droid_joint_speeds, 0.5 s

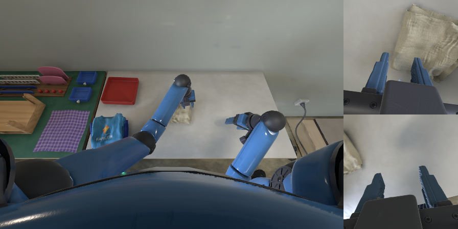R joints 31 -8 133 22 -112 -1, 388 -312 157, 36 19 -91, -29 -91 -30, 60. L joints -31 28 77 9 -95 -146, 538 -96 93, 6 -22 -97, -2 98 -22, 39. Torso joints 686. Base. Camera 94 0 813, 47 0 -88, 1 -100 0

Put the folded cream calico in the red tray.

[0.05, -0.02, 0.03, -0.01, 0.01, -0.10, 0.36, -0.02, 0.01, -0.02, 0.00, 0.01, 0.02, 0.58, 0.000, 0.000, 0.000, 0.000]
